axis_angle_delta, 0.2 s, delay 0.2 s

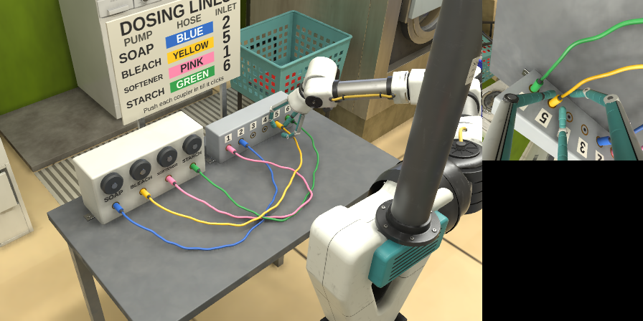R 719 -414 53, 48 3 -88, -25 96 -10, 31, tips 0 -22 200, 19 11 200, -19 11 199. Base. Camera -304 490 1024, 63 -46 -63, -59 -81 0

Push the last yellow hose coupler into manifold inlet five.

position: -3.3 -0.1 4.9; gripper: 4.4; thumb: 0.0 -0.7 0.0; index: 0.6 0.3 0.0; middle: -0.6 0.4 0.0
base: 0.0 0.0 0.0
